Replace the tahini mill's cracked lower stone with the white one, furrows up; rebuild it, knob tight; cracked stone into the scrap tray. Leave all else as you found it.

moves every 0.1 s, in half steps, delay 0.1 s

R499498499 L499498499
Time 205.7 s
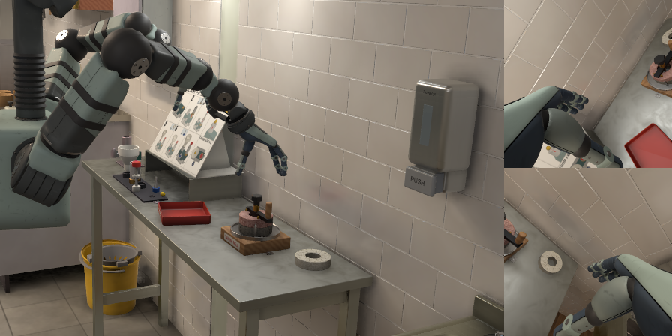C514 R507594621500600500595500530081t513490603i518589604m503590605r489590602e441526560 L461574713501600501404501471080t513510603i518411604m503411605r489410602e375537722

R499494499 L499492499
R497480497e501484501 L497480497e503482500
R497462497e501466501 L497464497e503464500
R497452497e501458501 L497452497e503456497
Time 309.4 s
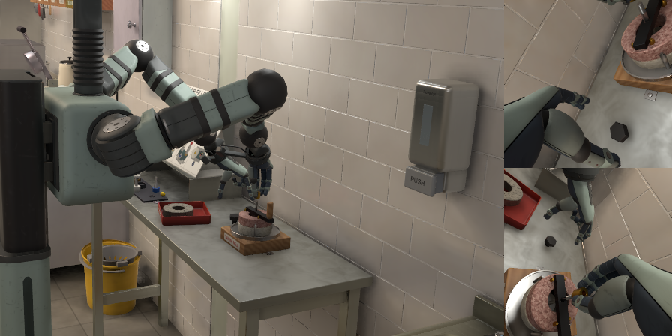C514 R508623676502600502529498596009t512528604i517549605m503549605r490545602e507545588 L494637713500600500400500494073t512502604i520417606m505415605r492466556e419542729

R497506497 Lt500488500m500511500
R500506497 Lt500495500i500505499m500512500
R500506497 Lt500496500i500507500m500510500
R499506499t501509497i500496499 Lt500498500i500505500m500505500
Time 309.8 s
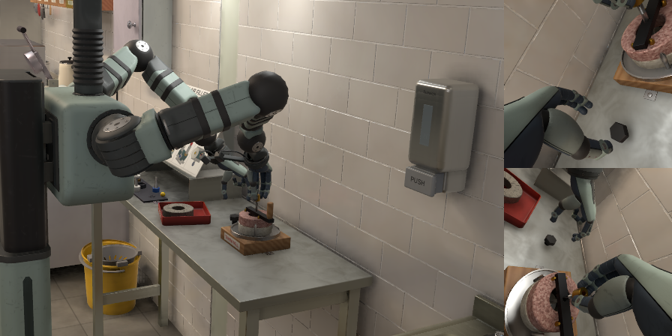C514 R508625676503600503529496596009t512528604i517549605m503549605r490545602e507546588 L494637713500600500400500494050t512490605i519426605m505429605r492466556e419542729

R499508499 Li500505500m500503500
Li500504500
Lt501497500i500501500m500503500
R499498499 Lt501500500i500501500m500501500
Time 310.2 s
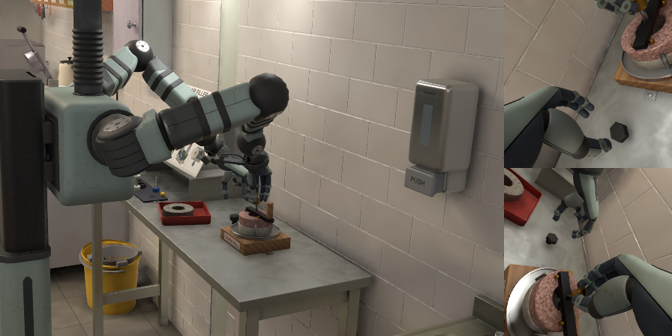C514 R508627676503600503529496596009t513529604i518550605m503549605r490545602e507547588 L494637713500600500400500494043t512488605i519432606m505433605r492466556e419542729

Lt500498500i500501500m500502500
Lt500501500m500499500
R497504497 L500506497
R498514496 L499520499500498500500m500499500
R500518497 L499534499
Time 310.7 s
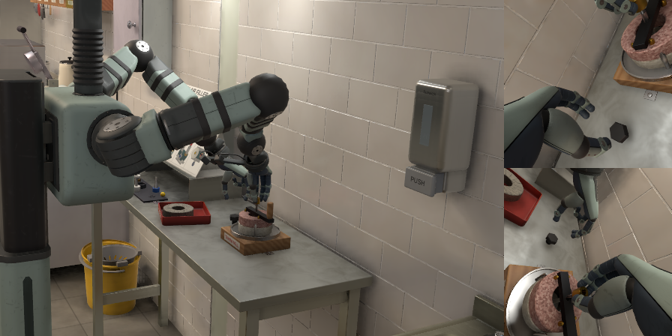C514 R507628676503600503529496596009t513529604i518550605m503550605r490545602e507547589 L494639713500600500400500494041t513488605i519433606m505434605r492466556e420544730

R499516499 L499544499
R499514499t501507498i500494498 L499544499
R499512499 L499534499
R497508497 L497524497
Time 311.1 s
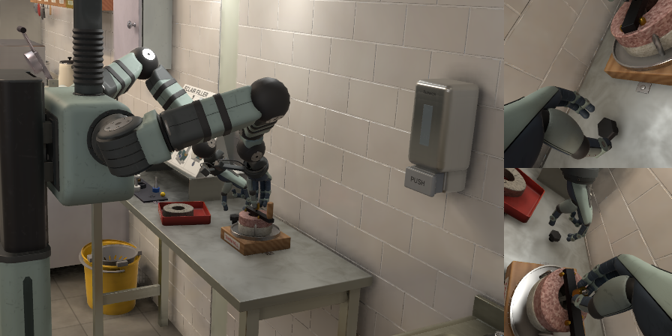C514 R508631676503600503529496596009t513529604i518550605m503550605r490545602e508549590 L494648713500600500400500493042t513488605i519433606m505434605r492466556e424549730

R497504497 L497520497
L499514499
L499506499500498500500
hold
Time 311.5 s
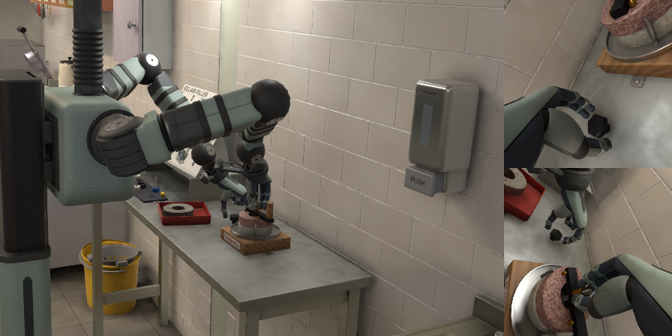C514 R508632676503600503529496596008t513529604i518550605m503549605r490545602e508550590 L494652713500600500400500493042t513488605i519433606m505434605r492466556e425552730

Rt501510497i499494498m500495498
Rt501511497i499493498
Rt500505499i500496499m500498499 Lt500496500i500504500m500504500
R500498497t500499500i501500500m501500500 Lt500495500i500505500m500505500
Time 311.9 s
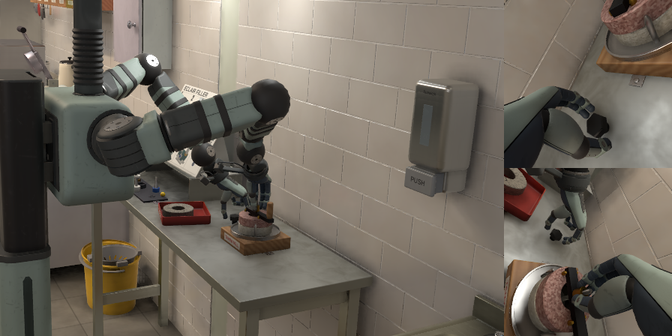C514 R507632676503600503529496596008t513529604i518550605m503549605r490545602e508550590 L494652713500600500400500492042t513488605i519433606m505434605r492466556e425552730

Ri500501500m501501500r500501500 Li500505500m500505500
R499498499t500499500m500501500 Lt500495500i500506500m500505500
Rt500499500i500501500m500501500r500502500 Lt500495500i500506500m500505500
Rt500499500i500501500m500502500r500502500 Li500506500m500505500
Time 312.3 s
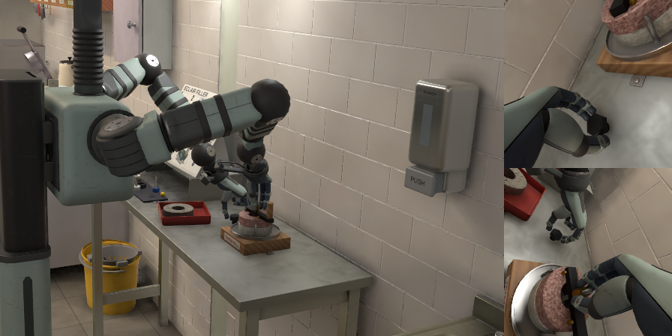C514 R508632676503600503529496596011t513527604i518551606m503551605r490545602e508550590 L494652713500600500400500492031t513483605i519439606m505439605r492466556e425552730

Rt500495500i500506500m500506500r500506500 Lt500495500i500506500m500505500
Rt500491500i500509500m500511500r500511500 Lt500498500i500502500m500501500
R499488499t500492500i499508500m500509500r500514500 Lt501490498i500504499m500503499r500500499
R500474497m500505500 Lt501482495i499507497m500506497r500500497
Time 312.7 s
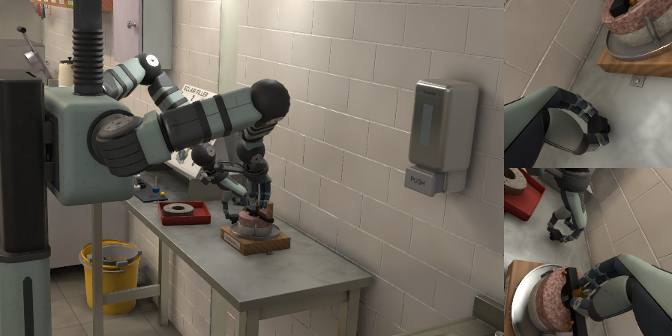C514 R507632676503600503529496596024t512521604i518557606m503558605r490553602e508549590 L494652713500600500400500492026t513481605i520443606m505443606r492466556e425552730

R500454494e495480485 L499500499t502478493i499510497m500509496
R501434490e492470476 Lt502480494i499510497
R510436468500498500500 L500488497t502479494i499512497m499511497r500500498
R518460435500494500500 L500468497r500500498
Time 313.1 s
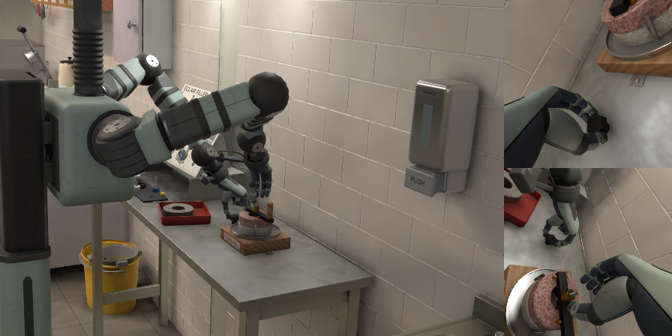C514 R508621674503600503529496596030t512518604i518560606m503561605r490561602e506543583 L494652713500600500400500492023t513479604i520443605m506443605r492466553e425551730

R525482412499492501500 L501448493500498500500r500500498
R529494405499490501500 L502434489501492501500
R529498405499490501500 L506432481501482501500m500510496r500500498
R527498404499490501500e492522404 L508442473500472500500e515462471
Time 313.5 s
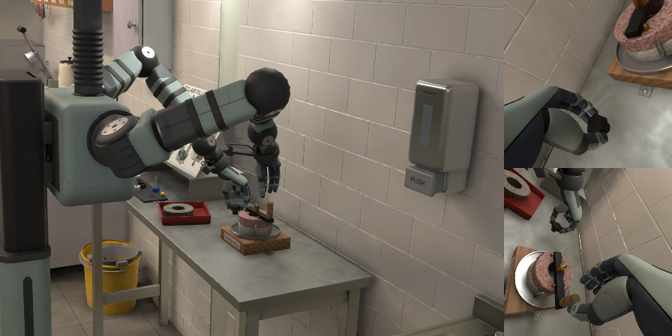C514 R514617656503600503522497597030t512518604i518560606m503561605r490561602e506543562 L495640712500600500401500487023t513479605i520444606m505444606r492466551e423542727

R529498405499490501500 L511452467500466500500e531470463
R527496406499488501500 L511458467501464501500r500499498
R527494406497488503500 L512460465501464501500
R527492406499488501500 L509462465500462500500
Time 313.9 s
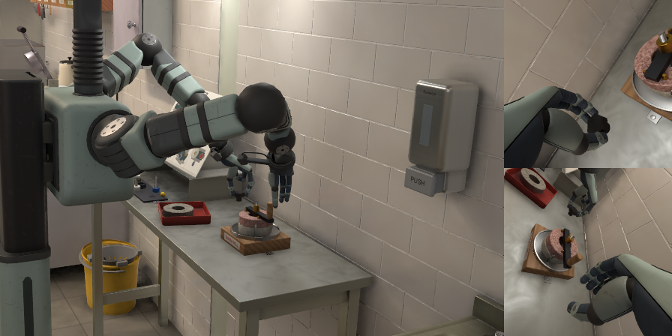C514 R521617635501600502514498599030t512518604i518560606m503561605r490561602e501548542 L497630705499600500407500463023t513479605i520444606m505444606r492466549e429534718

R526494411499490501500 L509462465501462499500
R525494415497490500500 L511462467501464499500r500499499
R522494428497490500500 L512466465500464500500
R514496448497494500500 L512472463500462500500
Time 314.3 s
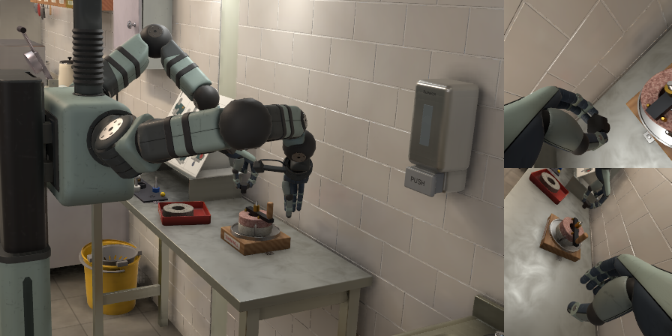C514 R527616617500600501507499600030t512518604i518560606m503561605r490561602e496552532 L500623698500600501419500442023t513479605i520444606m505444606r492465548e435530707

R507498471499496501500 L513478461500462500500
R501498490 L512484460500464500500
L512490457500464500500
L514494454500464500500
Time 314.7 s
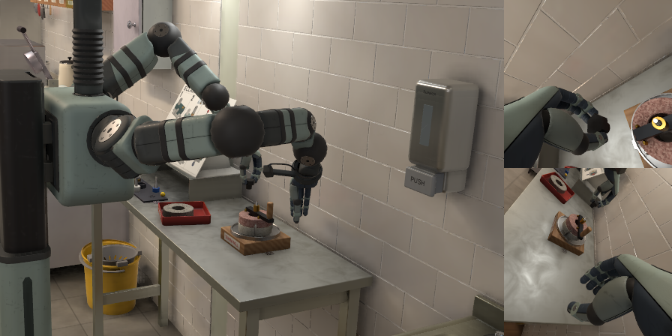C514 R529615609500600501503499600030t512518604i518560606m503561605r490561602e494553528 L503618690500600501438500421023t513479605i520444606m505444606r492464547e443528693

R497498500 L516500452500464500500e534518423
L514504454500466500500e530520419
L511508461500472500500
L507514471500480500500
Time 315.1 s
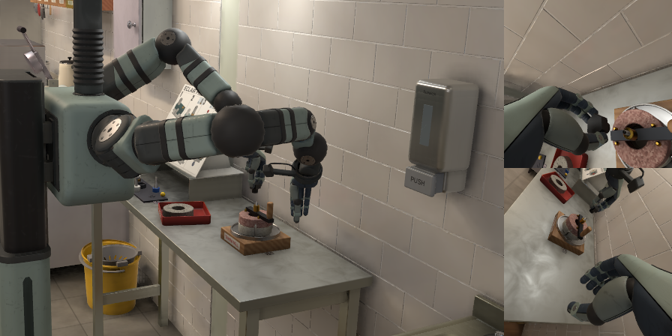C514 R529615609500600501503499600030t512518604i518560606m503561605r490561602e493553528 L508618678500600500465500406023t513479605i520444606m505444606r492464547e452533673

L502514486500488500500
hold
L497500500
hold
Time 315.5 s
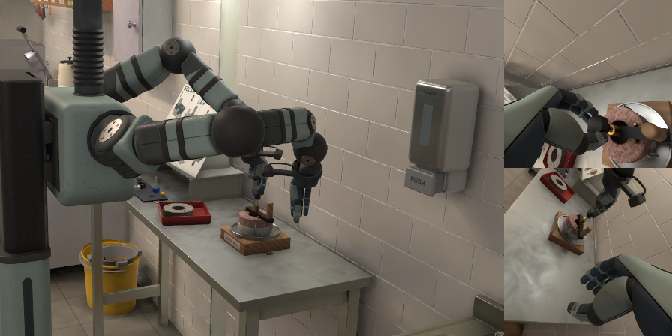C514 R529615609500600500503500600030t512518604i518560606m503561605r490561602e494553528 L509621675499600500472500404023t513479605i520444606m505444606r492464547e453536670

hold
Lt503479494
hold
R497498503 L496498504
hold
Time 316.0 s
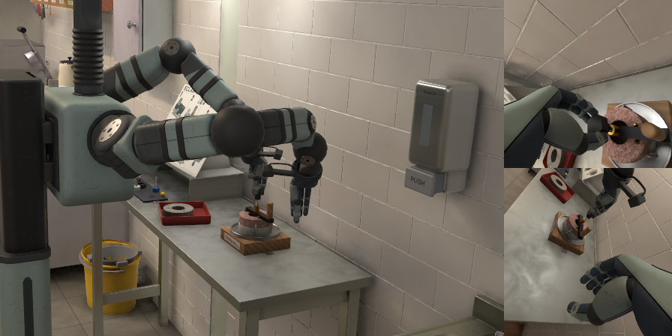C514 R529615609500600501503499600030t512518604i518560606m503561605r490561602e494553528 L509621675499600500472500404023t513479605i520444606m505444606r492464547e453536671

hold
hold
L497500500
L496502502
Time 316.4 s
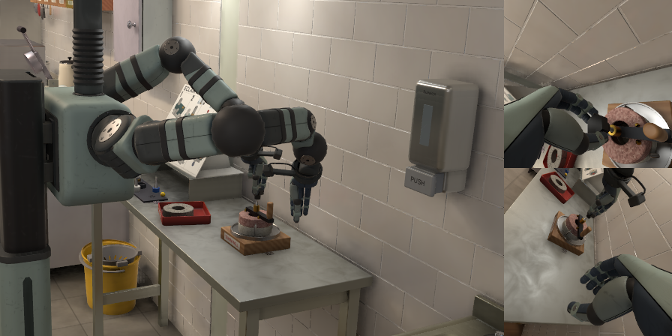C514 R529615609500600501503500600030t512518604i518560606m503561605r490561602e494553529 L509621675499600500472500404023t513479605i520444606m505444606r492464547e453535671

L495506503
L495506503
L496506502
L497506500
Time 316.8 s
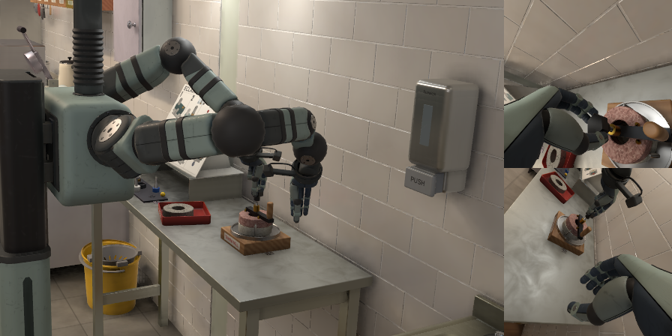C514 R529615610500600501503500600030t512518604i518560606m503561605r490561602e494553529 L508622676499600500472500404023t513479605i520444606m505444606r492464547e454536671

L497508500
L497506500
L497506500
L497506500
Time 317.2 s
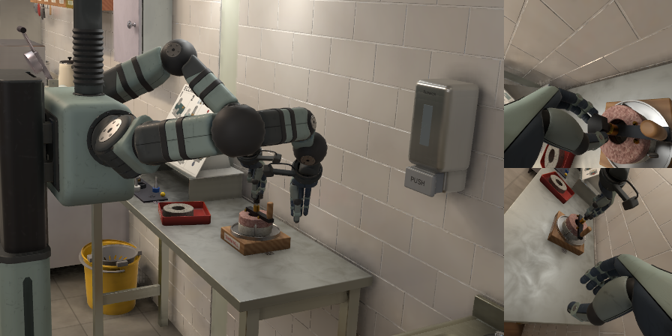C514 R529615609500600501503500600030t512518604i518560606m503561605r490561602e494553529 L508624676499600500472500404023t513479605i520444606m505444605r492464547e454537671

L497506500
L497498500
hold
hold
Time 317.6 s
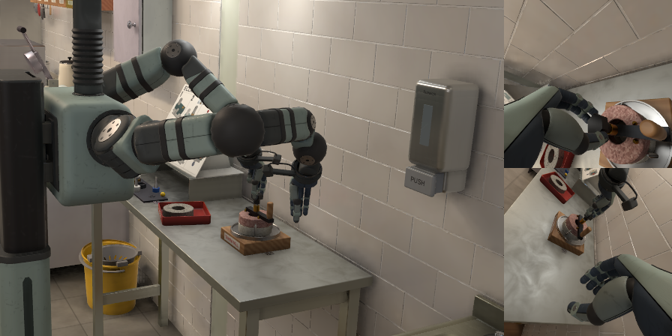C514 R529615610500600501503500600030t512518604i518560606m503561605r490561602e494553529 L508624676499600500472500404023t513480605i520444606m505444605r492464547e454537671

hold
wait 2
L497500500499514499500
L497500500499534499500
L499498501500560500500
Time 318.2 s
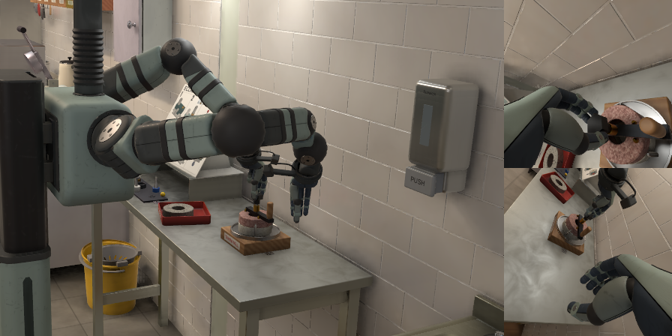C514 R529615609500600501503499600030t512518604i518560606m503561605r490561602e494553529 L508624676500600500460500408023t513479605i520444606m505444605r492464547e453535674

L499500501500582500500
L497500500499592499500
L496500502499594499500
L496500502499594499500
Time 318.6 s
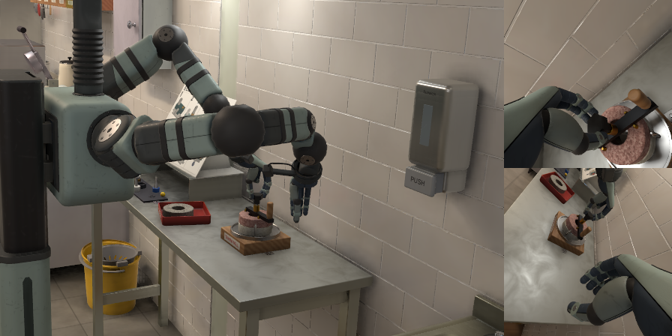C514 R529615610500600501503499600030t512518604i518560606m503561605r490561602e494553529 L508624676500600500412500452023t514479605i520444606m505444605r492464547e445528689

L496500502497594500500
L496500502499594501500e464522591
L496500502500588500500t501479493i498512496m500510496
L496500502499556499500
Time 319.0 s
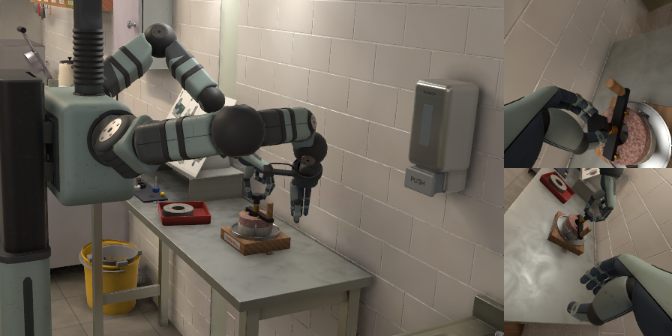C514 R529615610500600500503500600030t512518604i518560606m503561605r490561602e494553528 L509624676500600500402500520023t514479605i520443606m505444605r492464547e436531708

hold
hold
hold
L496498502
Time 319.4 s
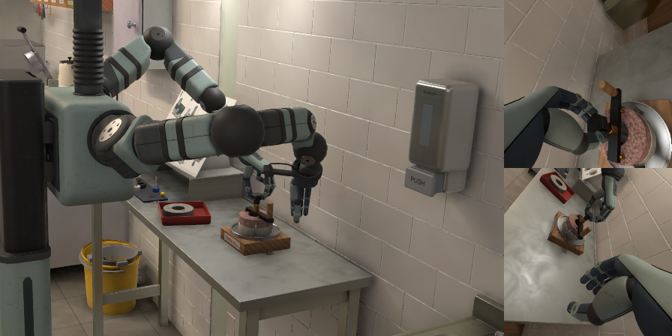C514 R529615609500600501503499600030t512518604i518560606m503561605r490561602e494553528 L509624675500600499404501528023t513479605i520443606m505443605r492464547e436532709

L495496503
hold
L496496502
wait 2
L496496502501500501500t500490497i499507498m500506498
L497496500t499500500i500501500m500501500
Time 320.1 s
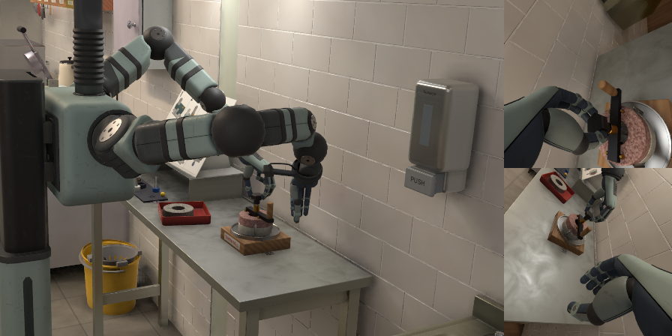C514 R529615609500600500503500600030t512518604i518560606m503561605r490561602e494553528 L508624676500600499404500528023t514479604i520443606m505443606r492464547e436531709

Lt500501500i500499500m500499500
hold
Lt501500500i500499500m500499500
L499498501t500501500i500499500
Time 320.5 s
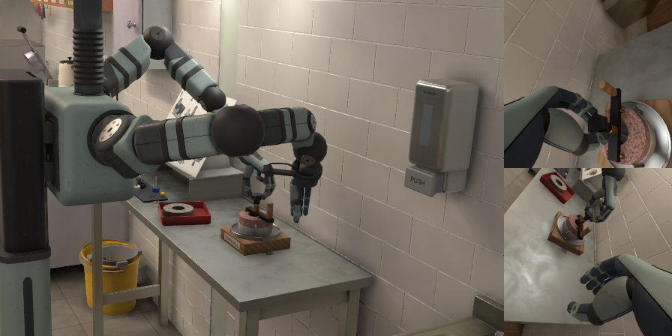C514 R529615610500600501503499600030t512518604i518560606m503561605r490561602e494553528 L508624676500600500404500528027t513480605i520441606m506441606r492464547e436531709

L503500500t500505500i500496500m500496500
L507500498t499509499i500493499m500492499r500501504
L508500497t499509499m500493499r500502505
L510502498t499507499r500502506
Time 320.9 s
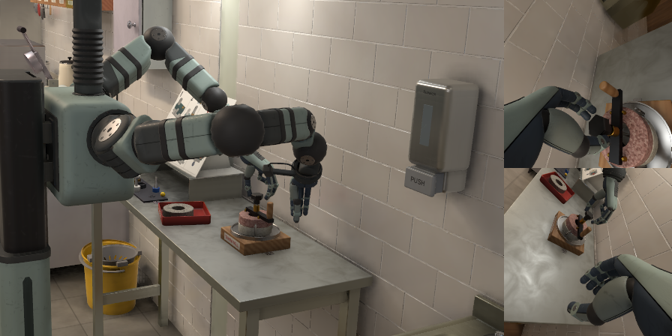C514 R529615609500600501503499600030t512518604i518560606m503561605r490561602e494553528 L510624675500600500404500528040t513488604i520435605m506435605r492465550e437532708

L513502509499494499500t500501500m500499500r500501505
L518500519499490499500
L524498516500488500500t500496501r500500502
L526498504500486500500t500494500
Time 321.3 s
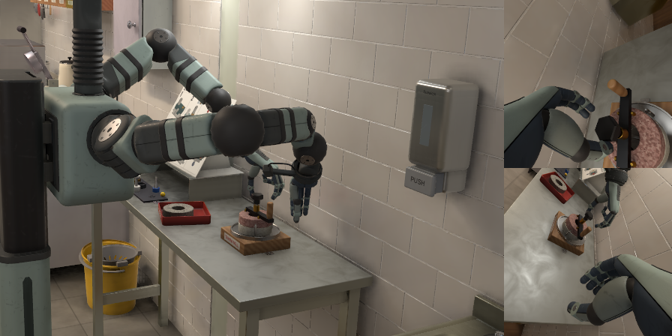C514 R529615610500600500503500600030t512518604i518560606m503561605r490561602e494553528 L514624678500600500402500522046t512492604i520434605m506433605r492466555e439533707

L523500489501486499500t500494500r500500501
L517500478501488499500t502493500
L504498471500488500500
L488500471500486500500t507497501
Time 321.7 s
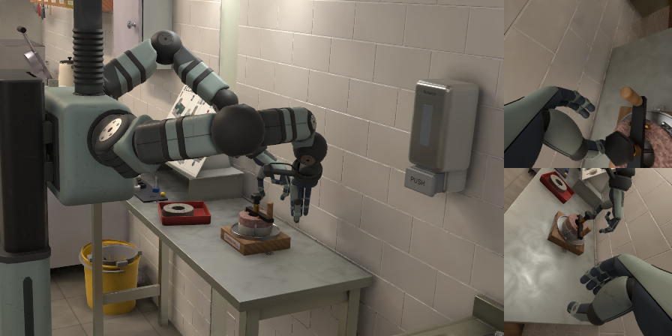C514 R529615610500600500503500600030t512518604i518560606m503561605r490561602e494553528 L519624675500600500401500512036t508483604i520434605m506433605r492466555e442533702

L476500479500486500500t507502501
L468502488500486500500t507506501
L465502503500486500500t503510501
L467502519500486500500t500511501
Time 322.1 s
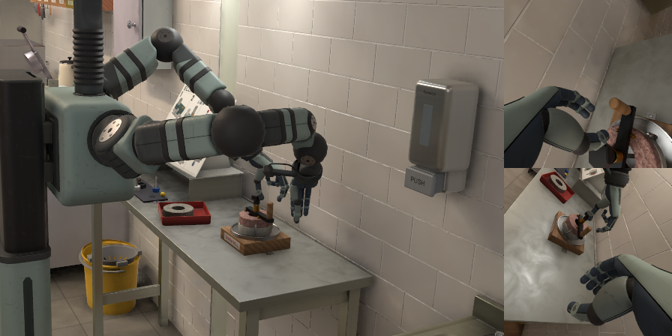C514 R529615609500600501503499600030t512518604i518560606m503561605r490561602e494553528 L514624671500600500400500502035t518481604i520434605m506433605r492466556e442531700

L476502530500488500500t497510501
L489500536500488500500t495507500
L505498534500486500500t494503500
L516498527500486500500t494499499
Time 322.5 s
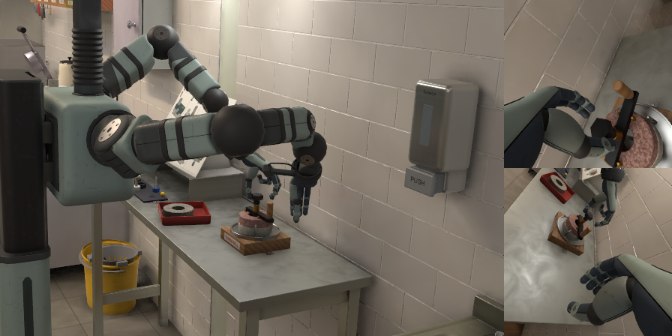C514 R529615610500600500503500600030t512518604i518560606m503561605r490561602e494553529 L512624678500600500400500492047t516494605i520434605m506433605r492466556e440531702

L522500514500488500500t495497500
L524500503500488500500t497495500
L522498490500488500500t500494500
L515498481500486500500t502493500
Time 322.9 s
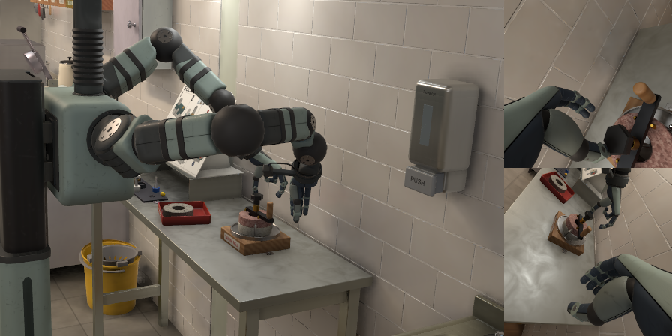C514 R529615610500600500503500600030t512518604i518560606m503561605r490561602e494553528 L517624680500600500402500482045t507491604i520434605m506433605r492466556e443532699

L501500472500486500500t505494500
L490500467500488500500t508498500
L476500473500488500500t509503501
L465502485500486500500t508509501e501498493
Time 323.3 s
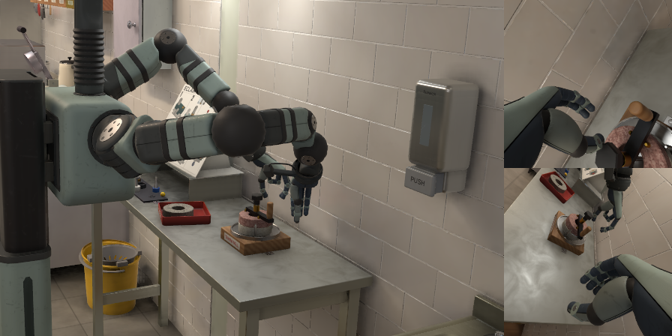C514 R529615609499600501503499600030t512518604i518560606m503561605r490561602e494553528 L517624674500600500404500473031t513477603i520434605m506433605r492466556e446531693

L462502504500486500500t504512502
L464502519500486500500t500512501
L476502530500486500500t497509501
L488500535501488501500t494505500
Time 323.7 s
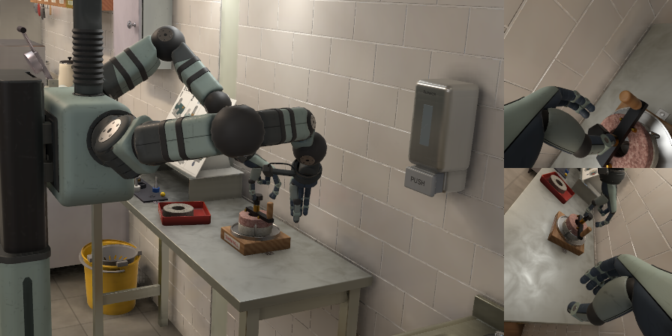C514 R529615609500600501503499600030t512518604i518560606m503561605r490561602e494553528 L511625677501600500407500462045t519491605i520434605m506433605r492466556e444530694

L503500532501488501500t493501500
L514500526500488500500t494498500
L522500514500488500500t496495500
L524500503500486500500t499493500
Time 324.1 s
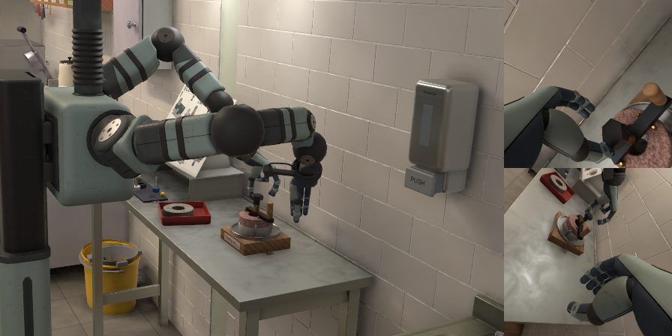C514 R529615610500600500503500600030t512518604i518560606m503561605r490561602e494553529 L514625682500600500411500454048t509494604i520434605m506433605r492466556e445532694

L521498489500486500500t502493500
L514498478499488499500t505493500
L503500470499488499500t508497500
L490500467500486500500t508501501
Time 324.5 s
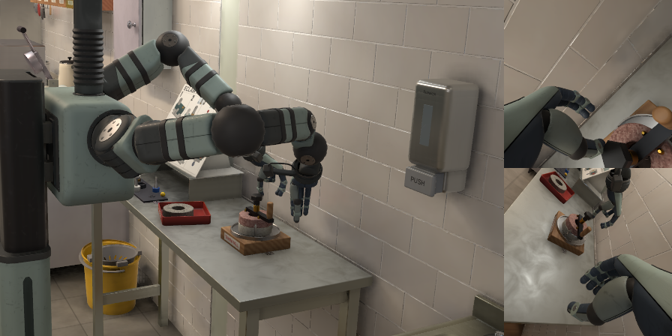C514 R529615610500600500503500600030t512518604i518560606m503561605r490561602e494553528 L518624680500600500416500445034t508480603i520434605m506433605r492466556e449533689

L476502473500486500500t507507501
L467502483500488500500t504511502
L473502494t500513501
L486500501500498500500t497511501
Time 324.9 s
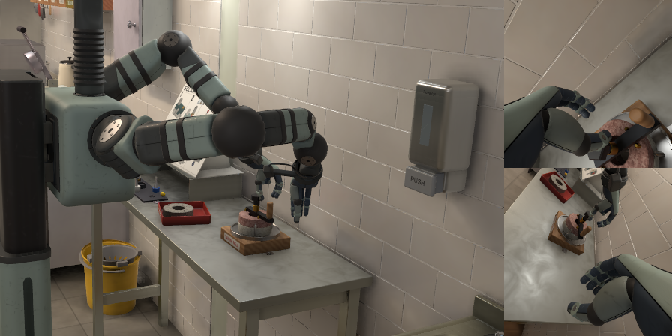C514 R529615609500600501503499600030t512518604i518560606m503561605r490561602e494553528 L514625675500600500421500439040t518486605i520434605m506433605r492466556e449533686

Lt496507500
Lt495504500
Lt495501500
Lt496499500
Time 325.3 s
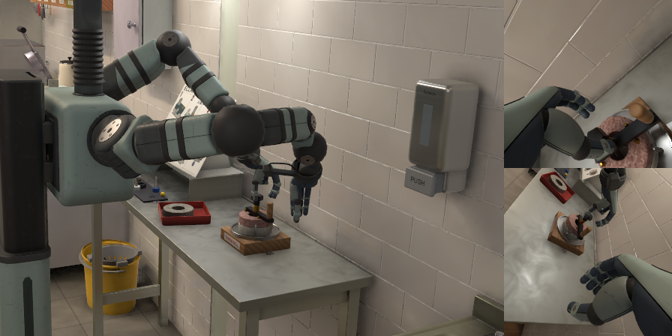C514 R529615609500600501503500600030t512518604i518560606m503561605r490561602e494553529 L513625676500600500421500438047t514493605i520434605m506433605r492466556e449532685

Lt496497500
Lt497496500
Lt497495499
Lt498495499
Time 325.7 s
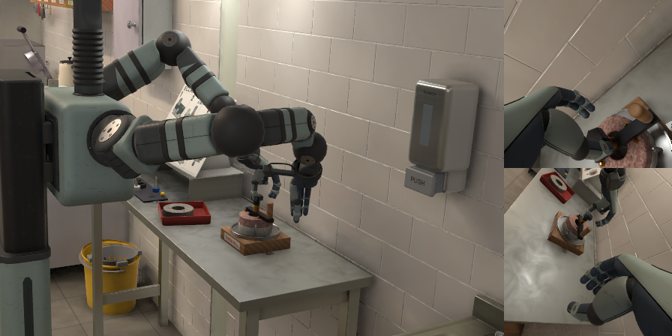C514 R529615609500600501503499600030t512518604i518560606m503561605r490561602e494553528 L513625675500600500421500438046t513492604i520434605m506433605r492466556e449532685

L496498504t498494499
L486500509t498494500
L478498515500498500500t498493500
L481498524
L489500530500498500500t498492500
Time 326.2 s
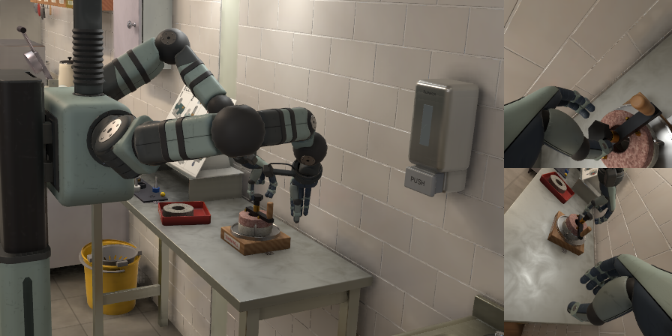C514 R529615609500600501503499600030t512518604i518560606m503561605r490561602e494553529 L510625678500600500422500438044t512491605i520434605m506433605r492466556e448531688

L500500530
L510500525500498500500t500493499
L518498516t502495499
L524498506501498499500
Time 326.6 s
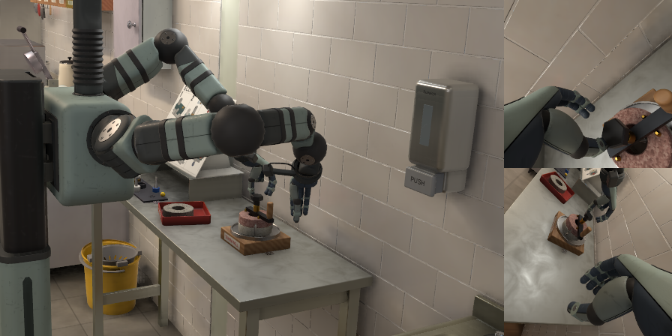C514 R529615610500600500503500600030t512518604i518560606m503561605r490561602e494553529 L512625684500600500423500437038t510484604i520434605m506433605r492466556e447532690

L524498494t503499500
L519500485500498500500t503501500
L510500477t503503501
L500500473499498499500t504505501
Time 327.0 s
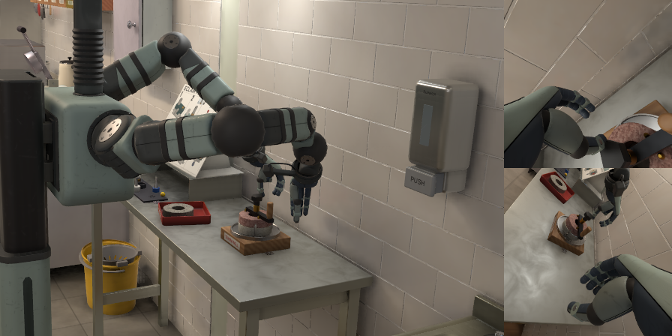C514 R529615610500600500503500600030t512518604i518560606m503561605r490561602e494553528 L517625681500600501423500436034t511480603i520434605m506433605r492466556e450534686

L489500474t503507501
L477502477500498500500t502510501
L468502488t499511501
L466500499t496511501
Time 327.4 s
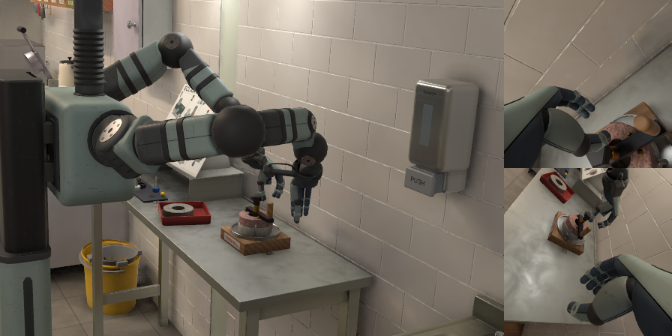C514 R529615609500600501503499600030t512518604i518560606m503561605r490561602e494553528 L515625676501600500424500435037t517483604i520434605m506433605r492466556e450534684

L470500513500498500500t495508501
L474500523t494504500e494500522
L486498528500498500500t495501500
L494498527t496498500
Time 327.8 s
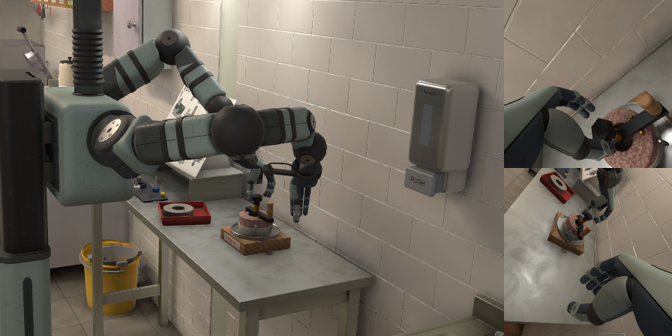C514 R529615610500600500503500600030t512518604i518560606m503561605r490561602e494553529 L510625680501600500425500434048t513494605i520434605m506433605r492466556e448532688

L491488516500498500500t497496500
L483478504t499495500
L487476494t501495500
L495478485t502497500
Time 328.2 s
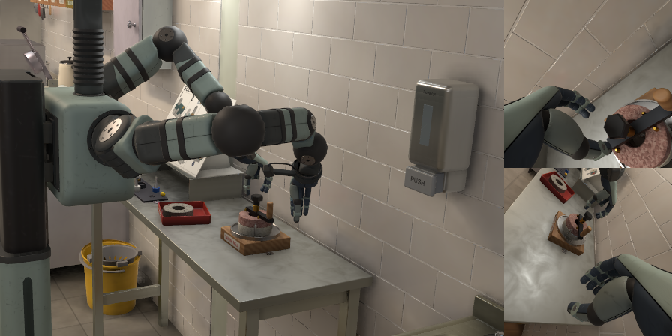C514 R529615609500600501503499600030t512518604i518560606m503561605r490561602e494553528 L508622681501600500426500433044t510490605i520434605m506433605r492466556e446529689

L499490475
L501504469
L500516479
L497520492
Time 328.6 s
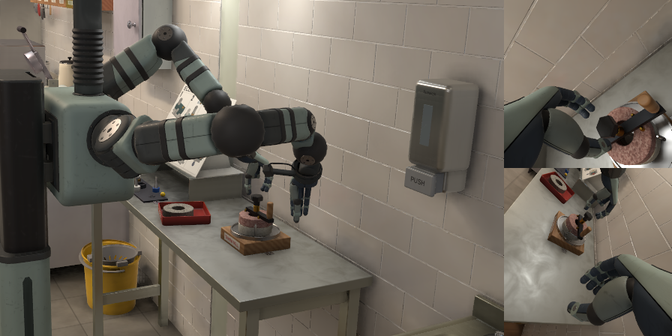C514 R529615609500600501503499600030t512518604i518560606m503561605r490561602e494553529 L508622676500600500426500433042t512488605i520434605m506433605r492466556e447530685

L496518499
L496512502
hold
L497502500
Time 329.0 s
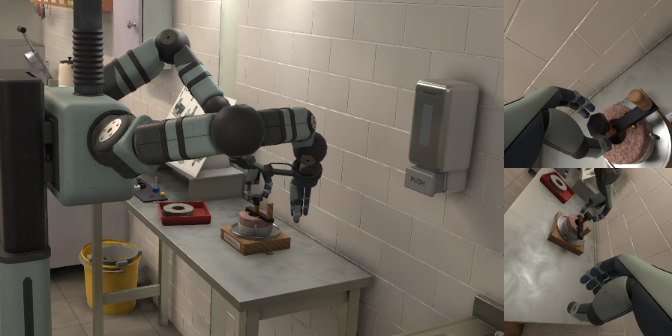C514 R529615610500600500503500600030t512518604i518560606m503561605r490561602e494553529 L508625676500600500426500433042t512488605i520434605m506433605r492466556e448531685

hold
hold
L499498501500474500500
L497498500501446501500
